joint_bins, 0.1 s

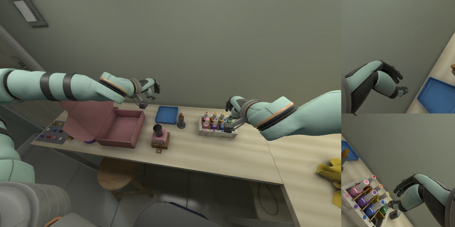R joints 131 55 -117 127 56 -64 127, 529 -64 131, 27 4 -96, 92 28 27, 20, tips 12 23 105, 18 55 105, 3 56 106. L joints 103 95 -91 135 54 -58 98, 530 241 161, 34 -6 -94, -93 14 -34, 20, tips 13 -23 105, 18 -56 106, 3 -55 105. Torso joints 161. Base. Head 19 36. Camera 197 31 471, 60 27 -75, 32 -94 -8

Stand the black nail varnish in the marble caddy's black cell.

124 134 127 121 122 134 121 64 128 128 128 128 128 128 128 128 128 128 128 128 128 128 128 128 64 128 128 128 128 128 128 128 128 128 128 128 128 128 128 128
